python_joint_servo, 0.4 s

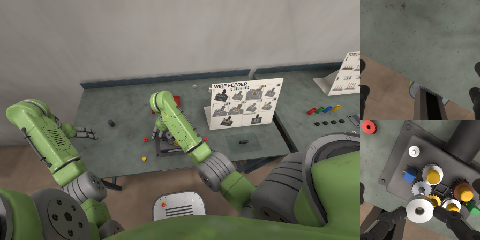R joints -29 -13 67 53 128 137 -142, 453 12 150, 0 0 -100, 49 -87 0, 126, tips 18 -75 146, 18 72 147, -18 23 146, -18 -25 146. L joints 34 -20 81 51 120 148 -155, 421 426 203, 0 0 -100, 49 -87 0, 126, tips 18 74 147, 18 -74 147, -18 -74 147, -18 74 147. Torso joints 843. Base. Head -8 58. Camera 105 -4 825, 52 -8 -85, -14 -99 0
right.servo_j([-0.509, -0.223, 1.170, 0.928, 2.241, 2.389, -2.479])
right.gripper.move(0.126)
right.move_thumb(0.018, -0.075, 0.146)
right.move_index(0.018, 0.072, 0.147)
right.move_middle(-0.018, 0.023, 0.146)
right.move_ring(-0.018, -0.025, 0.146)
left.servo_j([0.589, -0.341, 1.421, 0.888, 2.093, 2.582, -2.700])
left.gripper.move(0.126)
left.move_thumb(0.018, 0.074, 0.147)
left.move_index(0.018, -0.074, 0.147)
left.move_middle(-0.018, -0.074, 0.147)
left.move_ring(-0.018, 0.074, 0.147)
torso.move(0.843)
base.move(0.000, 0.000, 0.000)
head.move(-0.141, 1.012)

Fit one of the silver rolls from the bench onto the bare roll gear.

right.servo_j([-0.509, -0.216, 1.166, 0.922, 2.242, 2.388, -2.479])
right.move_middle(-0.018, 0.013, 0.143)
right.move_ring(-0.018, -0.014, 0.143)
left.servo_j([0.588, -0.334, 1.415, 0.884, 2.095, 2.580, -2.697])
base.move(-0.001, 0.000, 0.000)
head.move(-0.143, 1.009)
